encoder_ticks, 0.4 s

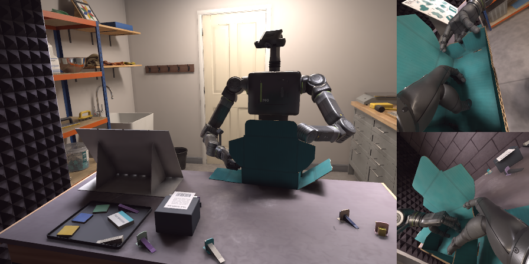R joints 14 28 -24 90 108 -29 5, 496 -82 979, 6 99 -14, 100 -5 6, 96, tips 19 -15 121, 21 106 124, 7 109 125, -10 41 66, -21 39 59. L joints 47 22 -49 80 65 -67 -31, 512 50 917, 1 0 -100, -38 93 -1, 49, tips 15 -16 124, 23 -78 125, 6 -82 125, -10 -41 64, -21 -39 58. Torso joints 390. Base. Camera 1679 75 1414, -92 -30 -24, -30 95 -4
2206,2368,1776,3073,3278,1714,2102,96,19,-15,121,21,106,124,7,109,125,-10,41,66,-21,39,59,2584,2297,1494,2957,2786,1281,1697,49,15,-16,124,23,-78,125,6,-82,125,-10,-41,64,-21,-39,58,390,0,0,2048

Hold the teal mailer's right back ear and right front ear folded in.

2206,2368,1768,3059,3277,1712,2116,89,15,2,126,21,106,124,-4,104,125,-10,41,66,-21,39,59,2574,2296,1491,2946,2786,1289,1686,55,15,-12,125,23,-82,126,6,-82,125,-10,-41,64,-21,-39,57,389,0,0,2048
